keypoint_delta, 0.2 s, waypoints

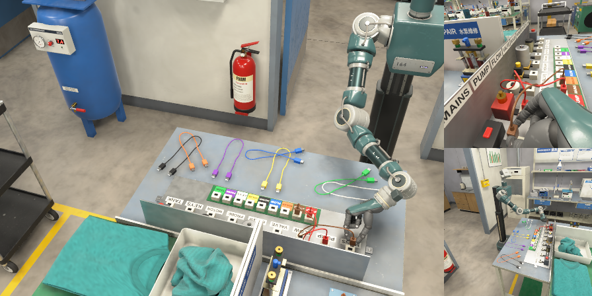R 354 1119 767, -25 74 -62, -93 0 37, 5, tips 16 32 124, 16 60 125, 7 45 63, -10 43 56, -22 42 51. Base. Camera 2003, -4 68 73, 100 5 0

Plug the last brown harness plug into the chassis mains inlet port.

R500502500495501503504500499t500513496i502487496m500500500r500500500l500500500 B500500500
